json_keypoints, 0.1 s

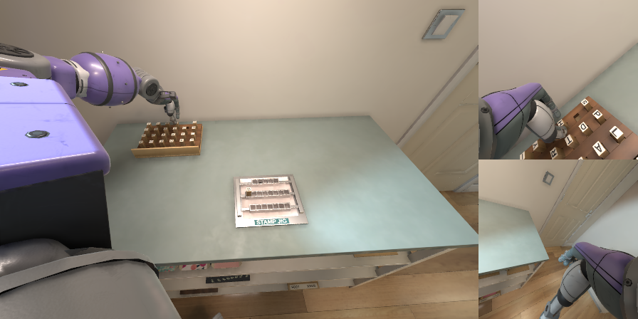R 441 -261 317, 0 0 -100, 100 0 0, 96, tips 15 -12 123, 21 106 124, 4 106 125, -13 107 122. L 401 695 77, 1 -1 -100, -75 -66 0, 10, tips 15 -30 124, 15 -65 125, 6 -44 74, -10 -40 66. Base. Head 46 47. Camera 144 57 526, 47 49 -74, 72 -69 0
{"right": {"points": [440.5, -261.0, 436.6, 382.5, -260.9, 316.6, 498.5, -260.9, 316.6], "thumb": [15.0, -12.0, 123.1], "index": [21.1, 105.6, 124.2], "middle": [4.0, 106.3, 125.3], "ring": [-12.5, 106.7, 121.6]}, "left": {"points": [400.3, 695.9, 197.2, 389.8, 684.7, 77.3, 412.3, 704.4, 77.2], "thumb": [14.7, -29.5, 124.1], "index": [15.0, -65.1, 125.4], "middle": [6.2, -43.7, 73.9], "ring": [-9.7, -40.0, 66.1]}, "base": [0.0, 0.0, 0.000], "head": [0.804, 0.828]}

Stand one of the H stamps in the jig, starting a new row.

{"right": {"points": [440.5, -261.0, 436.6, 382.5, -260.9, 316.6, 498.5, -261.0, 316.6]}, "left": {"points": [402.8, 706.0, 190.2, 392.2, 695.0, 70.3, 411.8, 717.2, 70.2], "thumb": [14.8, -29.4, 124.1], "index": [14.8, -64.8, 125.3], "middle": [6.6, -43.0, 73.9], "ring": [-9.7, -40.0, 66.2]}, "head": [0.802, 0.828]}
